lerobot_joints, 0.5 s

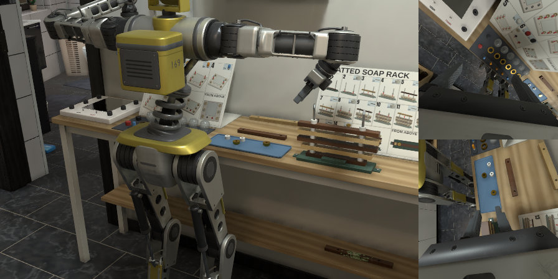R joints 78 91 -91 110 -56 73 -81, 319 -320 200, -8 60 -80, 100 3 -8, 32. L joints 109 88 -90 120 -80 106 -117, 320 380 315, 0 0 -100, 48 -88 0, 110. Torso joints 459. Base. Camera -1189 -851 670, 80 47 -36, 50 -87 -4
{"right_j1.pos": 78.0, "right_j2.pos": 90.8, "right_j3.pos": -91.1, "right_j4.pos": 109.8, "right_j5.pos": -56.0, "right_j6.pos": 73.3, "right_j7.pos": -80.6, "right_grip.pos": 29, "left_j1.pos": 108.7, "left_j2.pos": 87.6, "left_j3.pos": -90.2, "left_j4.pos": 120.3, "left_j5.pos": -79.6, "left_j6.pos": 105.7, "left_j7.pos": -117.3, "left_grip.pos": 100, "t1.pos": 458.9, "forward.pos": 0.0, "left.pos": 0.0, "turn_left.pos": 0.0}

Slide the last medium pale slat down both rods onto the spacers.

{"right_j1.pos": 80.1, "right_j2.pos": 78.8, "right_j3.pos": -103.8, "right_j4.pos": 112.0, "right_j5.pos": -56.9, "right_j6.pos": 47.6, "right_j7.pos": -57.1, "right_grip.pos": 29, "left_j1.pos": 108.6, "left_j2.pos": 87.7, "left_j3.pos": -90.4, "left_j4.pos": 120.4, "left_j5.pos": -79.8, "left_j6.pos": 105.4, "left_j7.pos": -117.4, "left_grip.pos": 100, "t1.pos": 460.9, "forward.pos": -0.1, "left.pos": 0.0, "turn_left.pos": 0.0}
